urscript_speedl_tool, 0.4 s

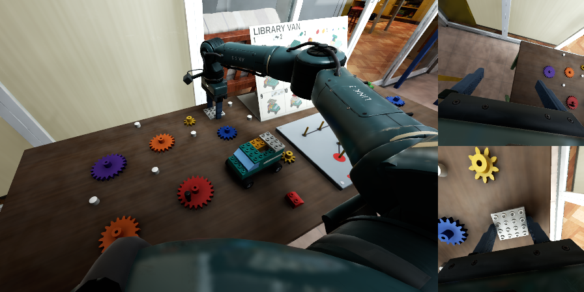R -19 386 562, -1 100 0, -46 0 89, 63. L -509 58 50, -25 83 50, 90 1 44, 110. Base. Head -26 46. Camera 398, 0 72 70, 100 0 0

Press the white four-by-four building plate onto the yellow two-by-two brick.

speedl(in_tool([0.018, -0.026, -0.131, 0.01, -0.02, -0.02]), a=5) # right
rq_move(135) # right
speedl(in_tool([0.000, 0.000, 0.000, 0.00, 0.00, 0.00]), a=5) # left
rq_move(0) # left
set_base([0.000, 0.000, 0.000])
set_head([0.00, 0.00])
